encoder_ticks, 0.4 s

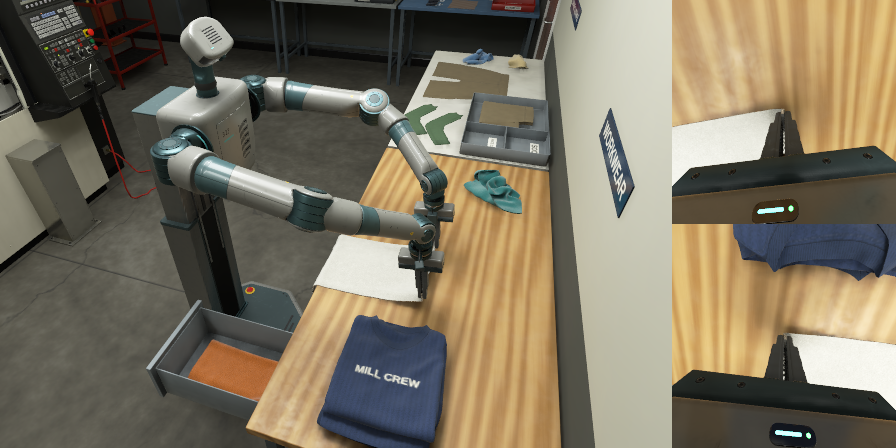R joints 89 11 -121 56 102 -58 -46, 788 -118 880, 13 0 -99, -99 0 -13, 3. L joints 89 12 -122 57 102 -57 -46, 786 128 879, 14 0 -99, 99 0 14, 4. Torso joints 789. Base. Camera 857 -1095 1941, -26 73 -63, 95 32 -2
3060,2177,673,2687,3203,1388,1524,3,3065,2190,662,2702,3206,1399,1525,4,789,0,0,2048

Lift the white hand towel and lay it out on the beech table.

3046,2177,663,2693,3171,1425,1547,0,3057,2184,637,2704,3189,1443,1550,5,789,0,0,2048
